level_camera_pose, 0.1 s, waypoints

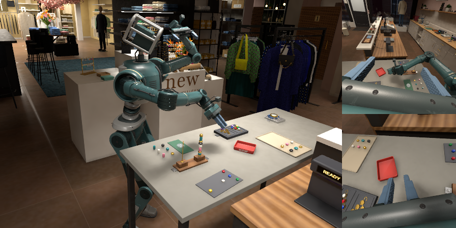R 308 558 1264, 63 68 -36, -50 1 -86, 24. L 102 131 1568, 38 29 -88, -92 13 -36, 110. Base. Camera 697, 1 37 93, 100 -3 0
R577639566563568464450501414024 L526533642538529412408513464110 B500500500

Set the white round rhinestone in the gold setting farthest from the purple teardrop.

R573633547569567472462501407024
